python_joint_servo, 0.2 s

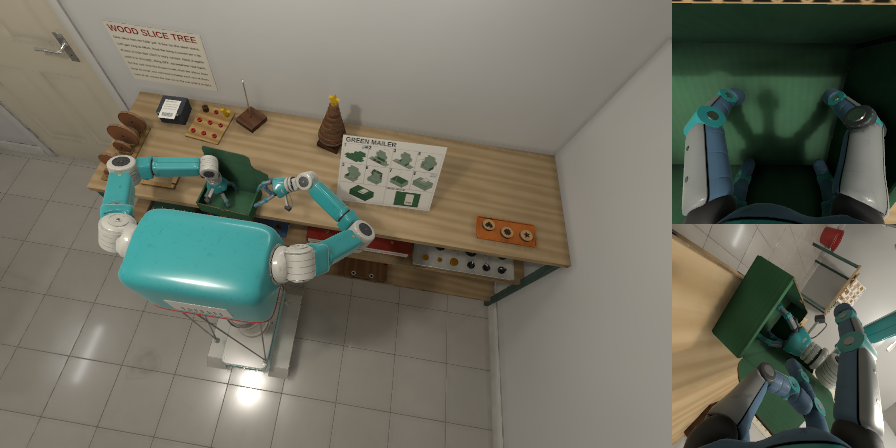R joints 39 43 -42 108 102 -56 -36, 393 -47 935, -10 88 -47, 19 48 86, 0, tips 0 23 84, 73 0 123, 0 12 125, -71 0 125. L joints 64 42 -75 103 71 -82 23, 415 150 814, 0 0 -100, -64 77 0, 109, tips 0 61 124, 61 0 123, 0 -61 123, -62 0 123. Torso joints 443. Base. Camera -317 -394 2176, 44 2 -90, 14 -99 5
right.servo_j([0.686, 0.747, -0.740, 1.883, 1.779, -0.977, -0.635])
right.gripper.move(0.000)
right.move_thumb(0.000, 0.023, 0.084)
right.move_index(0.073, 0.000, 0.123)
right.move_middle(0.000, 0.012, 0.125)
right.move_ring(-0.071, 0.000, 0.125)
left.servo_j([1.113, 0.733, -1.301, 1.800, 1.245, -1.424, 0.407])
left.gripper.move(0.109)
left.move_thumb(0.000, 0.061, 0.124)
left.move_index(0.061, 0.000, 0.123)
left.move_middle(0.000, -0.061, 0.123)
left.move_ring(-0.062, 0.000, 0.123)
torso.move(0.443)
base.move(0.000, 0.000, 0.000)

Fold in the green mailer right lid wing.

right.servo_j([0.658, 0.764, -0.760, 1.978, 1.720, -0.938, -0.558])
right.move_thumb(0.000, 0.023, 0.085)
right.move_index(0.073, 0.000, 0.124)
right.move_middle(0.000, 0.007, 0.124)
left.servo_j([1.083, 0.732, -1.319, 1.791, 1.213, -1.391, 0.403])
left.gripper.move(0.108)
left.move_thumb(0.000, 0.059, 0.124)
left.move_index(0.056, 0.000, 0.125)
left.move_middle(0.000, -0.062, 0.123)
left.move_ring(-0.054, 0.000, 0.125)
torso.move(0.442)
